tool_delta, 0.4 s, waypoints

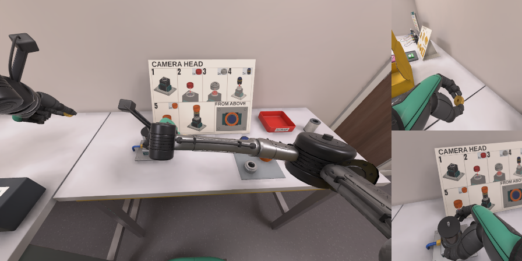R -144 342 338, -58 77 27, 43 0 90, 73, tips 15 2 125, 24 90 125, 6 90 125, -10 40 66, -22 39 60. L -388 242 342, 14 81 57, 97 0 -23, 18, tips 15 -31 124, 24 -63 125, 6 -64 125, -10 -43 56, -22 -42 51. Base. Head -2 34. Camera 428, 0 68 73, 100 0 0

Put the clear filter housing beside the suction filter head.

R500500515500500500496t500503500i500499500m500499500r500500500l500500499 L500500500500500500485t500490497i499502499m500507497r500501500l501500500
